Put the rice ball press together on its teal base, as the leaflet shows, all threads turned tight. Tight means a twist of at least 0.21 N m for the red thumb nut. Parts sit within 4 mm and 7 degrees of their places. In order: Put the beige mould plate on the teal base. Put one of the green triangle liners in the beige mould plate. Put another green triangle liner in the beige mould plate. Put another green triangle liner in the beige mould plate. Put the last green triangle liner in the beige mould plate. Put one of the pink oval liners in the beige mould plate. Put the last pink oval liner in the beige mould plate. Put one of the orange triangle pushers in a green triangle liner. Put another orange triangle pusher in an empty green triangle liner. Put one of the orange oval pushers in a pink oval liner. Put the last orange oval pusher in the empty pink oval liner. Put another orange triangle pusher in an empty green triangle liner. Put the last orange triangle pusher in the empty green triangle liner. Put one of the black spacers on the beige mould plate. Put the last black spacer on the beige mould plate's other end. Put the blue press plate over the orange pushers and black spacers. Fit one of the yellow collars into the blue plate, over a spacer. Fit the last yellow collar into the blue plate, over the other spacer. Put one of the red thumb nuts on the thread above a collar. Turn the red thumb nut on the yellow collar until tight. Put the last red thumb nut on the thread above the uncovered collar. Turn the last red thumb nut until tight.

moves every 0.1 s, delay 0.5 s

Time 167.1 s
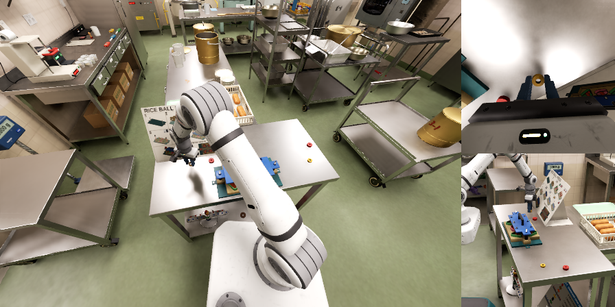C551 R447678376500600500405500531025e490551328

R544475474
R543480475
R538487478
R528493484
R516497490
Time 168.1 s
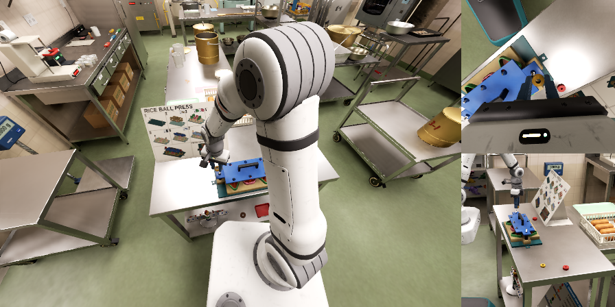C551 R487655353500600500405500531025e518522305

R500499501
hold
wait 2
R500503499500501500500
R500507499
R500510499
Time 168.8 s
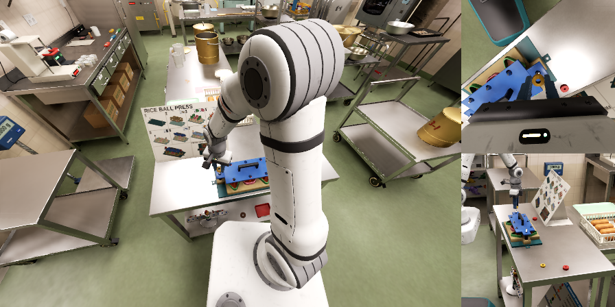C551 R488654353500600499405500531025e519522304

R500512500
R500515500
R500516500
R500514500
R500510500
hold
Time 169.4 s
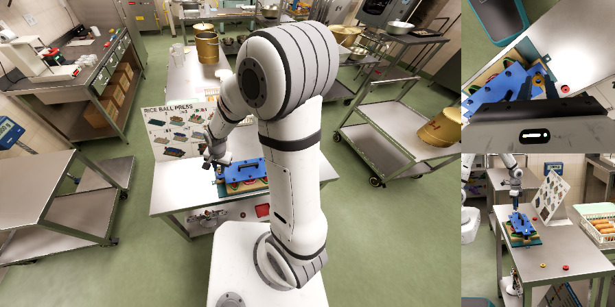C551 R488657352500600499405500531025e517523307

hold
R500501500500500500519
R500500500
hold
R500499500
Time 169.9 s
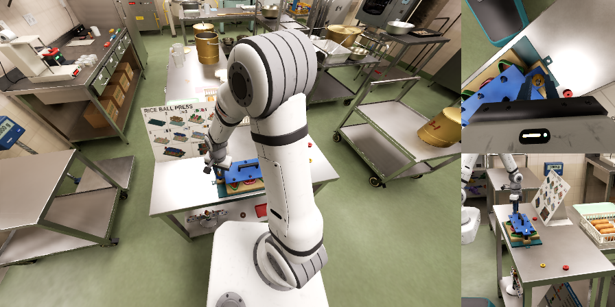C551 R488663353500600500405500531025e515526311

R501495500
R503489501
R512480503500499500500
R522474506500497500500
R536475509500495500500
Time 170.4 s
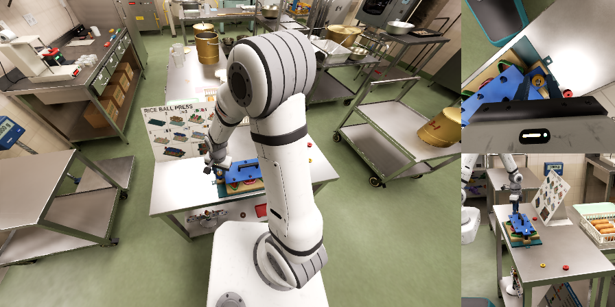C551 R488663352500600500405500531043e515526310

R545481512500495500500
R552489514500494500500
R555495514500494499500
R556499514500493499500
R556500515500493499500
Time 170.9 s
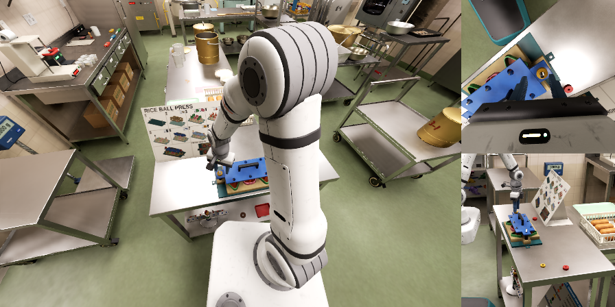C551 R494655354500600500404500529044e522521305

R556500515500493499500
R556501515500493499500
R556503515500493499500
R556505515500494499500
R556508515500494499500
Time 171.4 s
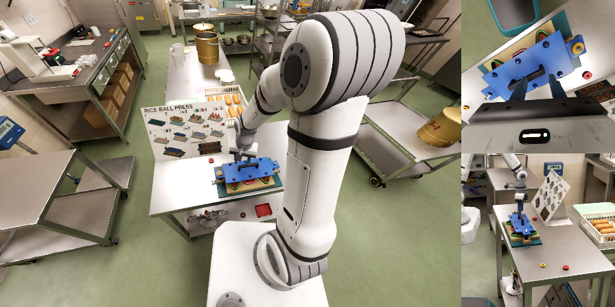C551 R520651361499600499402499519044e534520305

R556510515500493499500
R555513515500493500500
R554514515500494500500
R554517514500494499500
R554518514501493499500
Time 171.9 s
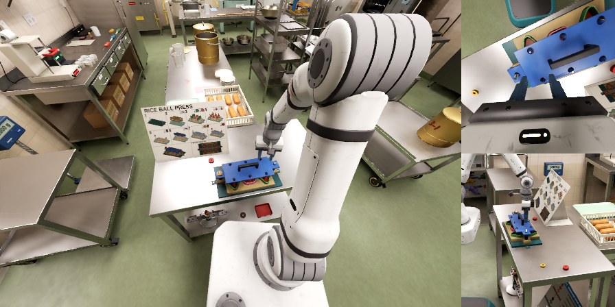C551 R547652369499600499400499507044e545522310

R553519515501493499500
R553519515500494499500
R553519514500494499500
R553519514500494499500
R551518514500494500500
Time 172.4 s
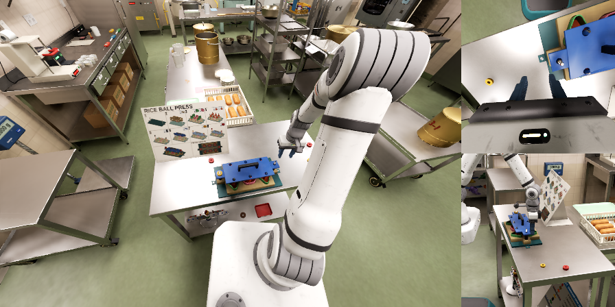C551 R574659376499600499400499496044e559529321

R546516513500494500500
R535512510
R524508506501497499500
R512504502
R504501501
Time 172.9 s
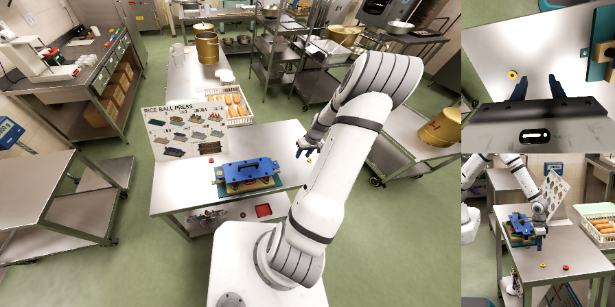C551 R598668383499600499401499486044e571538328

hold
hold
hold
R500505500
R499511500
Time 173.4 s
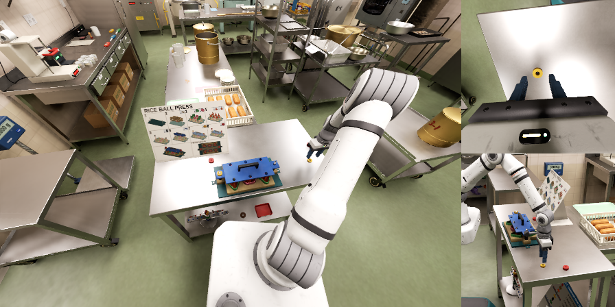C551 R614674387499600500402499479044e581547332

R499519500
R500522500
R500519500
R500512500
hold
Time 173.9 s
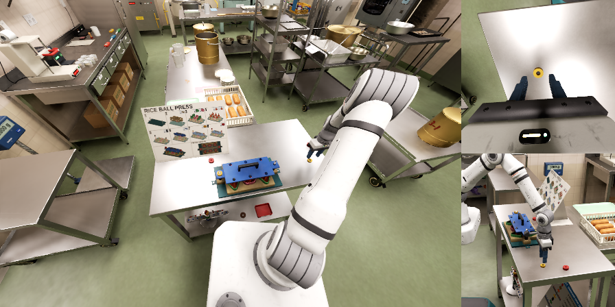C551 R614674387499600500402499479044e581548333

R500501500
hold
hold
R500500500500500500477
hold
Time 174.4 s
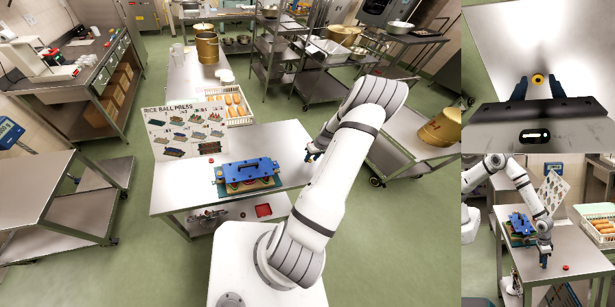C551 R614683387499600500402499479044e583552336

hold
hold
hold
hold
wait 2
R499497499
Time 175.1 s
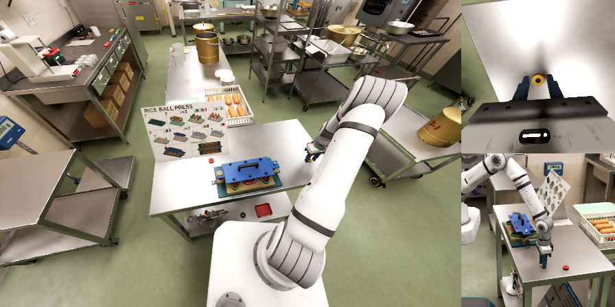C551 R614683387499600500402499479032e583552336

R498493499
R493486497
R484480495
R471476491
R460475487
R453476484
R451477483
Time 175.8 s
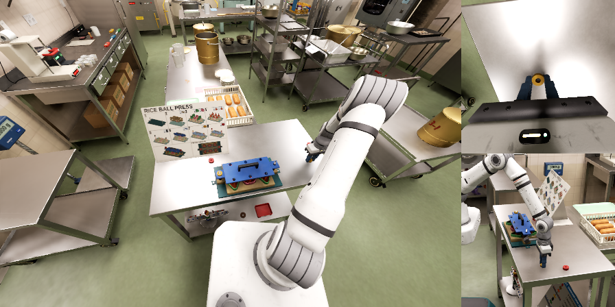C551 R613681387499600500402499479025e582550335

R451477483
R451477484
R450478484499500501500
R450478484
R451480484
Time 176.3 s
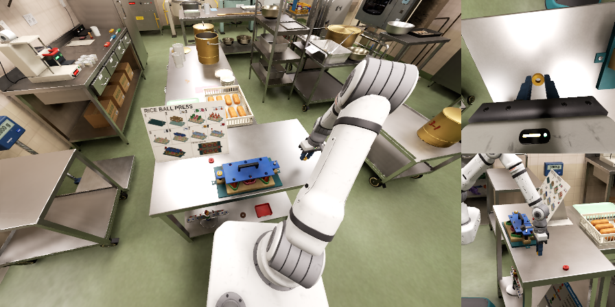C551 R599671382500600500402500479026e572540329

R453483484
R460489486
R471494490
R483498495
hold
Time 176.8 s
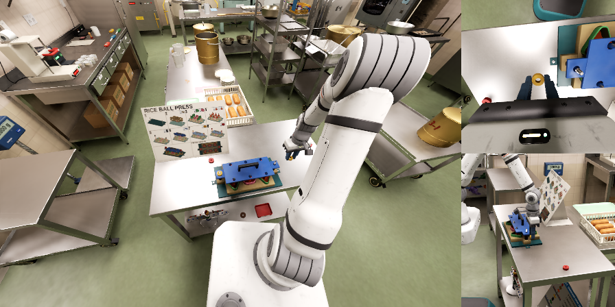C551 R574660374500600499402500479025e557528319

hold
hold
R500499500
hold
R500501500
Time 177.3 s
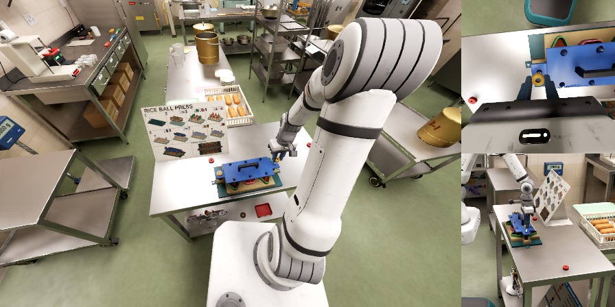C551 R556655368500600499402499479025e548522311

R501505500
R501508499
R500511499
R500513500
R500515500
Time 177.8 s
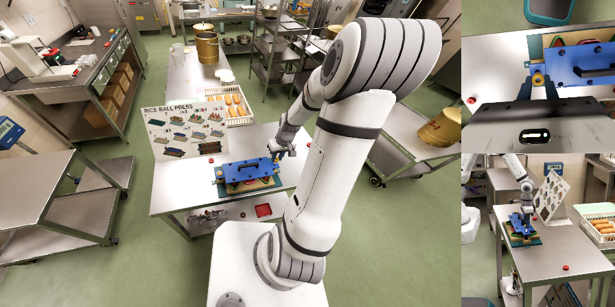C551 R556654368499600499402499480025e548522311

R500515500
R500512500
R500507500
hold
hold
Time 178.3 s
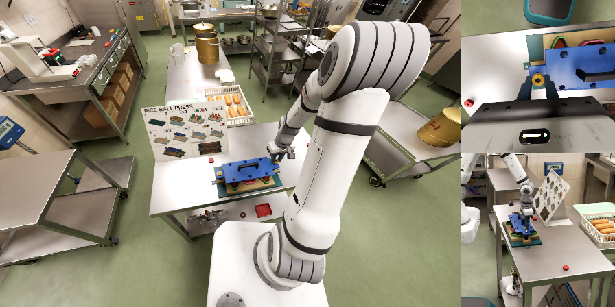C551 R556659368499600499402499479025e549525315

R500501500500500500525
R500500500
hold
R500499500
R499494499
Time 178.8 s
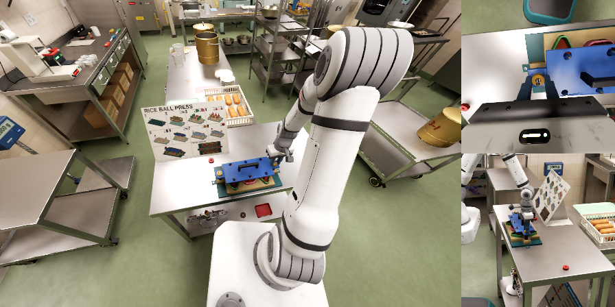C551 R556663368499600499402499480025e549526318

R497488500
R488480502500498500500
R478475505500497500500
R464476508500495500500
R454483510500494500500
R447494511500493500500
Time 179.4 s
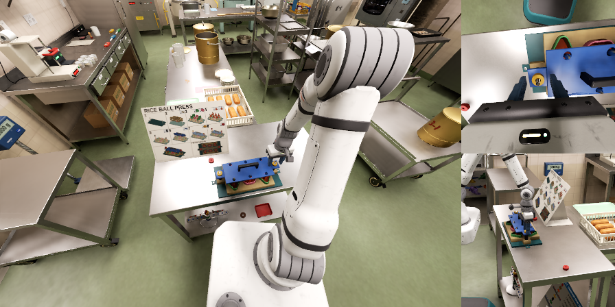C551 R556663367499600499402499480050e549526317

R446504512500493500500
R445511512500492500500
R446516512500492501500
R446517512500492501500
R446517511500493501500
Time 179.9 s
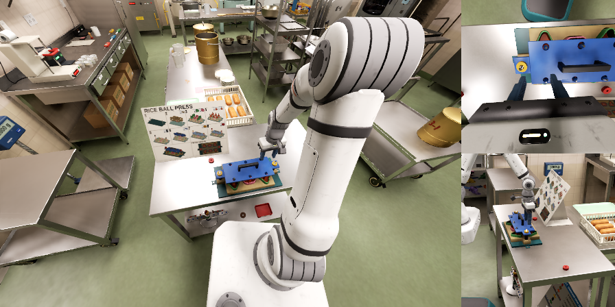C551 R541652371500600499404500472050e540522311

R446518511500493500500
R446519511500493500500
R447520512500493501500
R447520511500493501500
R449519511501493501500
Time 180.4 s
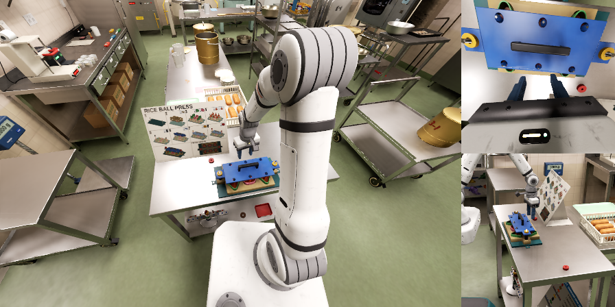C551 R516658376500600499408500461050e530527318

R453518510501493501500
R464513508500495501500
R477509505500497500500
R489504503
hold
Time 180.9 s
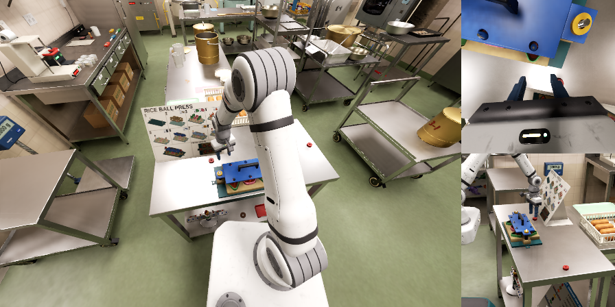C551 R490667381501600499413500450050e514537328

R500499500
hold
hold
hold
R500505500
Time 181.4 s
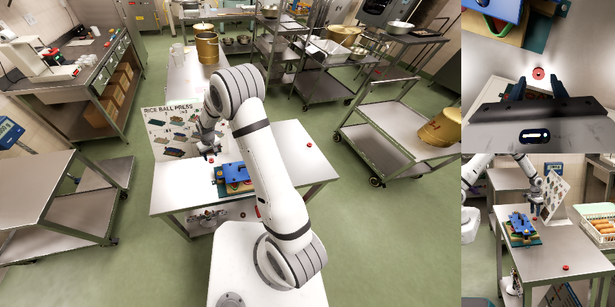C551 R473673385501600499417500444050e505544332

R501510500
R501518499
R500521499
R500518499
R500511500
hold
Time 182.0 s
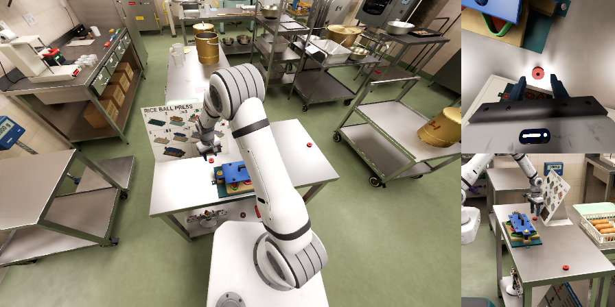C551 R473674385501600499417500444050e504545333

R500501500
hold
hold
R500500500500500501472
hold
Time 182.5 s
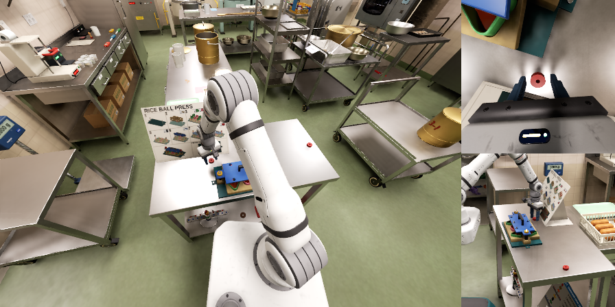C551 R474682384501600499417500444050e503549335

hold
hold
hold
hold
hold
R500499500500500500491
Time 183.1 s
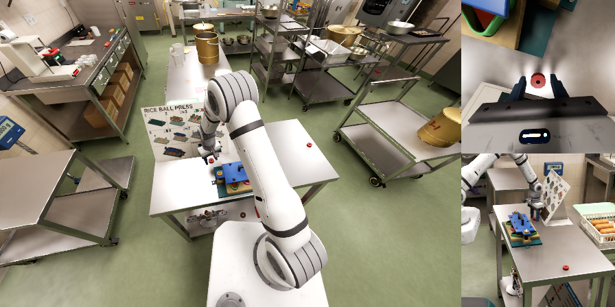C551 R474682384500600499417499444040e503549336

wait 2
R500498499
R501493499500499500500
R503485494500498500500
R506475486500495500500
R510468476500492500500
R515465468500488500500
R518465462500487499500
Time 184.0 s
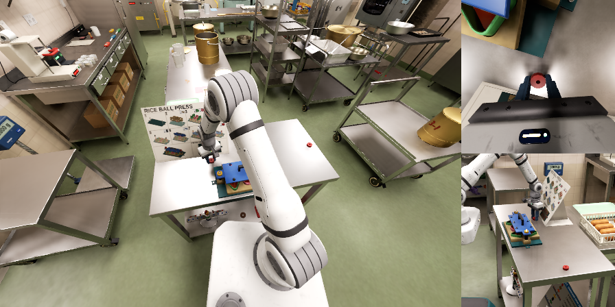C551 R474682384500600499417499444030e503549335

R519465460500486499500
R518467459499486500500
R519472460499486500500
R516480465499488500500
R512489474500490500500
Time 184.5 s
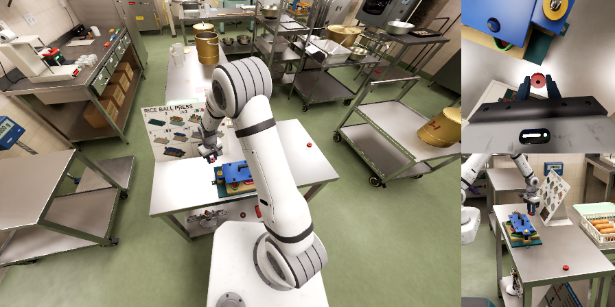C551 R479668374499600500426499433031e510534322

R506496485
R503499494
hold
R500500500500499499500
R500500500
